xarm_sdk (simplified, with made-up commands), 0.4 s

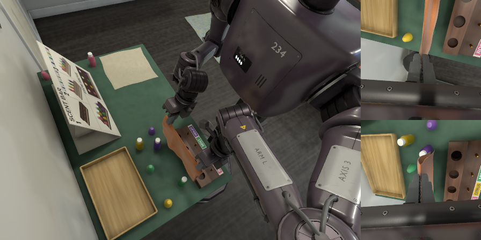R 293 -84 237, 29 2 -96, -95 -5 -29, 2. L 285 116 237, 29 2 -96, -95 -5 -29, 2. Base. Camera 533 198 909, -36 -35 -87, -85 50 15
right.set_servo_cartesian([292.9, -83.6, 237.5, -162.8, 0.3, -87.1])
right.set_gripper_position(16)
left.set_servo_cartesian([285.4, 116.4, 236.6, -162.9, 0.1, -87.0])
left.set_gripper_position(17)
base.move(0.0, 0.0, 0.0)

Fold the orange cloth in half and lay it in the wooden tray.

right.set_servo_cartesian([294.2, -80.8, 237.5, -162.9, 0.1, -87.1])
right.set_gripper_position(0)
left.set_servo_cartesian([286.5, 119.7, 236.1, -162.9, 0.0, -86.9])
left.set_gripper_position(18)
